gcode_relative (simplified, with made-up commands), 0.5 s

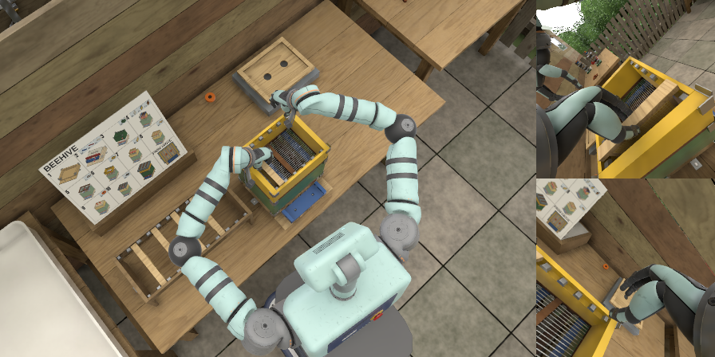R 617 -203 360, 1 1 -100, 99 13 1, 34, tips 12 16 105, 18 62 105, 3 63 105. L 510 -64 299, -3 -4 -100, -11 99 -3, 17, tips 13 -23 104, 17 -52 105, 4 -52 105. Base. Camera 33 233 1740, 28 -18 -94, -57 -82 -1

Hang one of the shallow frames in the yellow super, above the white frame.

T2 G91 G1 X2.5 Y0.7 Z-2.0 A0.0 B-0.3 C0.0 S2.2
T2 M100 (index) -0.2 1.2 -0.2
